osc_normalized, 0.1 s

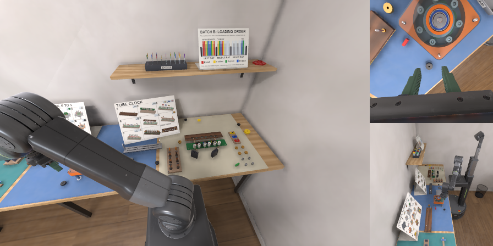R 328 580 146, 1 0 -100, -67 -74 0, 40. Base. Head -9 41. Camera -86 -9 723, 74 -11 -66, -15 -99 0

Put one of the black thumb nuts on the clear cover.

[-0.036, 0.053, -0.021, -0.002, 0.000, -0.092, 0.28, 0.000, 0.000, 0.000, 0.000, 0.000]
